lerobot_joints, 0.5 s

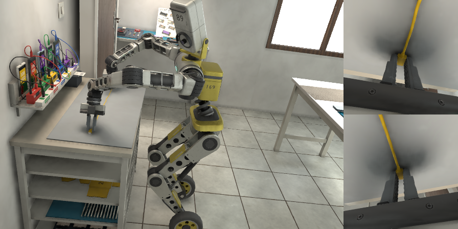R joints 98 47 -119 92 -102 86 -40, 470 -350 21, -3 -42 -91, 100 -7 0, 11. L joints 102 23 -126 81 -90 80 -38, 511 228 21, 3 42 -91, -100 6 0, 15. Torso joints 294. Base. Camera 291 1525 792, -11 -89 -45, -99 6 13
{"right_j1.pos": 98.5, "right_j2.pos": 46.7, "right_j3.pos": -118.9, "right_j4.pos": 91.7, "right_j5.pos": -101.5, "right_j6.pos": 86.1, "right_j7.pos": -39.8, "right_grip.pos": 10, "left_j1.pos": 101.6, "left_j2.pos": 23.3, "left_j3.pos": -125.9, "left_j4.pos": 81.2, "left_j5.pos": -89.7, "left_j6.pos": 80.4, "left_j7.pos": -38.0, "left_grip.pos": 13, "t1.pos": 293.6, "forward.pos": 0.0, "left.pos": 0.0, "turn_left.pos": 0.0}

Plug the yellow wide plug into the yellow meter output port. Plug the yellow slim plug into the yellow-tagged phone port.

{"right_j1.pos": 102.2, "right_j2.pos": 50.5, "right_j3.pos": -114.9, "right_j4.pos": 95.9, "right_j5.pos": -99.1, "right_j6.pos": 86.3, "right_j7.pos": -33.6, "right_grip.pos": 0, "left_j1.pos": 106.1, "left_j2.pos": 25.8, "left_j3.pos": -121.7, "left_j4.pos": 84.6, "left_j5.pos": -87.5, "left_j6.pos": 80.3, "left_j7.pos": -31.4, "left_grip.pos": 0, "t1.pos": 293.5, "forward.pos": 0.0, "left.pos": -0.1, "turn_left.pos": 0.0}
